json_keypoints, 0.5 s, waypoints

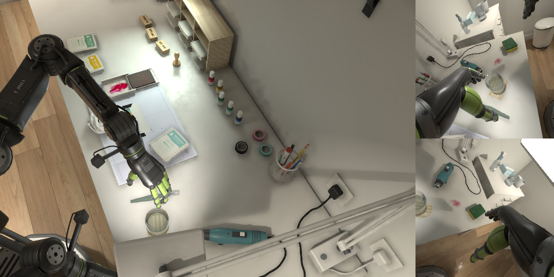R 418 79 186, 0 0 -100, 100 0 0, 96, tips 15 -12 123, 21 106 124, 4 106 125, -13 107 122, -28 104 102. L 385 339 140, -4 -18 -98, -97 25 -1, 94, tips 15 7 124, 21 -102 126, 4 -102 126, -12 -101 122, -28 -101 104. Camera 607 -7 1112, -10 51 -85, 94 32 9
{"right": {"points": [418.7, 79.3, 305.9, 360.5, 79.0, 186.0, 476.5, 79.0, 185.8], "thumb": [14.9, -12.0, 123.1], "index": [21.1, 105.6, 124.2], "middle": [3.9, 106.3, 125.3], "ring": [-12.6, 106.7, 121.6], "little": [-28.2, 104.3, 102.2]}, "left": {"points": [390.1, 360.5, 257.6, 330.2, 353.8, 139.2, 440.7, 324.9, 140.0], "thumb": [14.7, 7.4, 123.8], "index": [20.9, -101.7, 125.6], "middle": [3.6, -101.9, 125.6], "ring": [-12.3, -101.4, 121.7], "little": [-27.7, -100.9, 104.2]}}

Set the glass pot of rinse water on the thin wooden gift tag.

{"right": {"points": [418.7, 78.9, 305.8, 360.7, 78.8, 185.9, 476.7, 78.8, 185.8]}, "left": {"points": [369.7, 374.2, 262.6, 309.4, 368.1, 144.2, 420.0, 338.7, 144.8], "thumb": [14.6, 7.5, 123.8], "index": [21.0, -101.7, 125.7], "middle": [3.6, -102.1, 125.2], "ring": [-12.2, -100.7, 121.6], "little": [-27.6, -101.5, 103.8]}}
